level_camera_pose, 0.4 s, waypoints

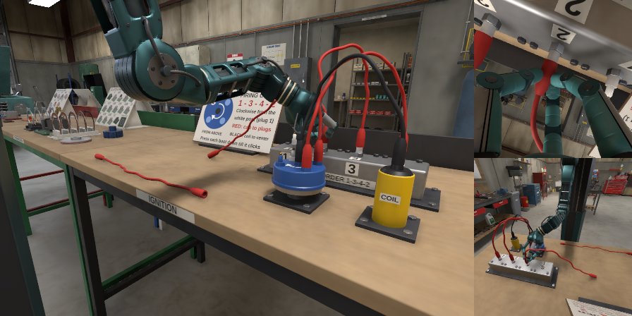R 227 107 687, 59 62 51, -63 -4 78, 7, tips 0 -23 150, 4 2 152, -6 3 153. Base. Camera 234, 0 25 97, 100 0 0
R557527422559562551437496578007t500500500i500500500m500500500 B500500500

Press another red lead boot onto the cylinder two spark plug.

R557527422558564550437496578035t500527486i464479463m538478462
